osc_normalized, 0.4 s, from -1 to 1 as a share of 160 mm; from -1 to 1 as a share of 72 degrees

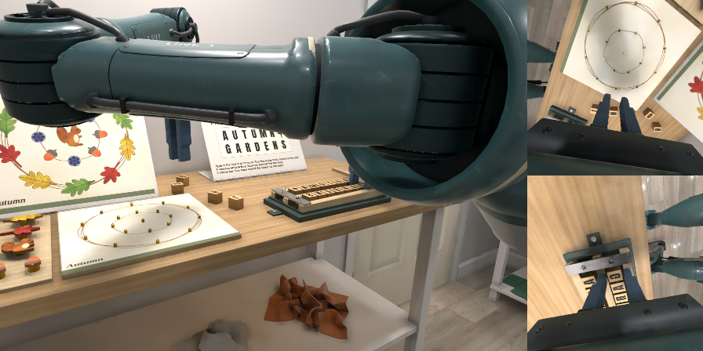R 373 -66 44, -2 0 -100, -100 -1 2, 32. L 464 302 119, -1 -2 -100, 95 30 -1, 18. Base. Camera -133 480 234, 83 -49 -25, -51 -86 2

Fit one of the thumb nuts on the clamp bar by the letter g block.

[0.001, -0.004, 0.134, -0.005, -0.004, 0.000, 0.42, 0.000, 0.000, 0.000, 0.000, 0.000, 0.000, 0.68, 0.000, 0.000, 0.000]
